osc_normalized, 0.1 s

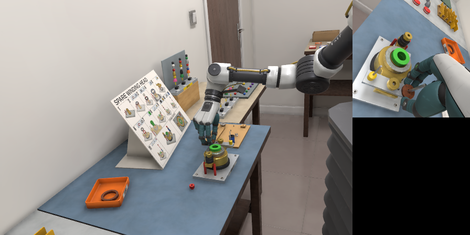R 436 -421 74, 1 1 -100, 45 89 1, 21, tips 15 29 124, 24 64 126, 6 65 125, -10 42 57, -22 41 52. Base. Camera 344 560 567, 19 -91 -37, -98 -15 -13

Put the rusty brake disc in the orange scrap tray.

[0.000, 0.000, 0.016, 0.000, 0.000, 0.000, 0.88, 0.000, 0.000, 0.000, 0.000, 0.000, 0.000, 0.000, 0.000, 0.000, 0.000, 0.000, 0.000, 0.000, 0.000, 0.000, 0.000, 0.000, 0.000]
